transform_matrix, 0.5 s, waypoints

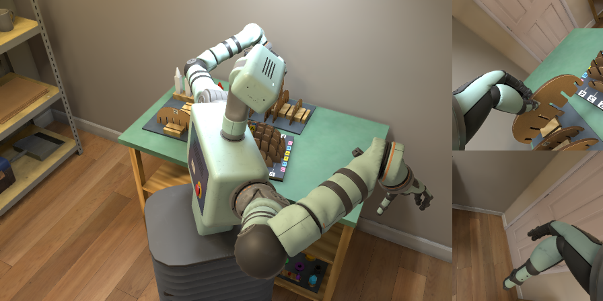R 335 -351 473, 0 0 -100, 100 0 0, 81, tips 13 -10 103, 18 89 104, 3 90 105. L 382 559 248, 11 -9 -99, -76 63 -14, 1, tips 14 -34 105, 17 -48 105, 4 -46 105. Base. Camera -182 -853 1190, 18 72 -67, 97 -24 0
right matrix: 0.000 1.000 -0.003 0.335 1.000 0.000 -0.001 -0.351 -0.001 -0.003 -1.000 0.473; gripper: 0.081; thumb: 0.013 -0.010 0.103; index: 0.018 0.089 0.104; middle: 0.003 0.090 0.105
left matrix: -0.639 -0.761 0.113 0.382 -0.769 0.633 -0.086 0.559 -0.006 -0.142 -0.990 0.248; gripper: 0.001; thumb: 0.014 -0.034 0.105; index: 0.017 -0.048 0.105; middle: 0.004 -0.046 0.105
base: 0.000 0.000 0.000

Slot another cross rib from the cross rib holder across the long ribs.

right matrix: 0.000 1.000 -0.002 0.335 1.000 0.000 -0.001 -0.352 -0.001 -0.002 -1.000 0.473
left matrix: -0.614 -0.788 0.058 0.204 -0.790 0.610 -0.066 0.467 0.016 -0.086 -0.996 0.251; gripper: 0.000; thumb: 0.015 -0.049 0.099; index: 0.017 -0.038 0.101; middle: 0.004 -0.039 0.102
